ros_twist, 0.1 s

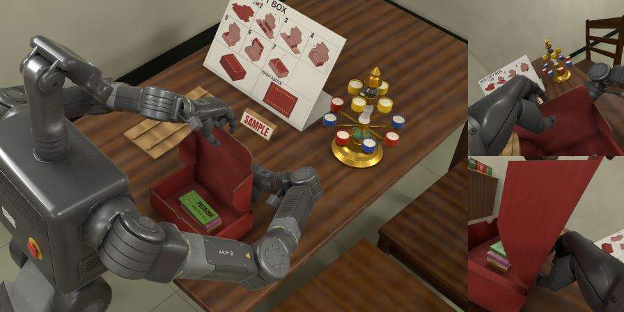R 471 -29 52, -30 38 -87, -6 91 41, 27, tips 15 17 124, 15 76 125, 6 43 74, -10 41 66, -22 39 59. L 450 -2 262, 28 -23 -93, -96 -2 -28, 20, tips 15 -22 124, 15 -72 125, 7 -43 74, -10 -40 66, -21 -39 59. Base. Camera -399 -896 1468, 49 49 -72, 74 -67 5

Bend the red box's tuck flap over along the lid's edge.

right_twist: {linear: {x: 0.000, y: 0.000, z: 0.000}, angular: {x: 0.00, y: 0.00, z: 0.00}}
right_gripper: {position: 0.028}
right_thumb: {thumb_x: 0.000, thumb_y: 0.000, thumb_z: 0.000}
right_index: {index_x: 0.000, index_y: 0.000, index_z: 0.000}
right_middle: {middle_x: 0.000, middle_y: 0.000, middle_z: 0.000}
right_ring: {ring_x: 0.000, ring_y: 0.000, ring_z: 0.000}
right_little: {little_x: 0.000, little_y: 0.000, little_z: 0.000}
left_twist: {linear: {x: 0.000, y: 0.000, z: 0.000}, angular: {x: 0.00, y: 0.00, z: 0.00}}
left_gripper: {position: 0.014}
left_thumb: {thumb_x: 0.000, thumb_y: -0.020, thumb_z: 0.000}
left_index: {index_x: 0.000, index_y: 0.025, index_z: 0.000}
left_middle: {middle_x: 0.000, middle_y: 0.000, middle_z: 0.000}
left_ring: {ring_x: 0.000, ring_y: 0.000, ring_z: 0.000}
left_little: {little_x: 0.000, little_y: 0.000, little_z: 0.000}
cmd_vel: {linear: {x: 0.000, y: 0.000}, angular: {z: 0.00}}
